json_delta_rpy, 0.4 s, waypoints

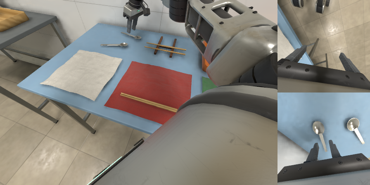R 646 -406 47, 24 7 -97, -27 96 1, 35. L 411 219 135, 0 0 -100, 0 100 0, 110. Base. Head -37 54. Camera 98 -44 336, 46 -35 -81, -60 -80 0

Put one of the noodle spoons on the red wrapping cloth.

{"right": {"position": {"x": 6.2, "y": -3.5, "z": -35.3}, "rotation": {"roll": -0.2, "pitch": -0.2, "yaw": -0.2}}, "left": {"position": {"x": -0.1, "y": 0.0, "z": 0.1}}, "base": {"forward": -0.1, "left": 0.0, "turn_left": 0.0}}
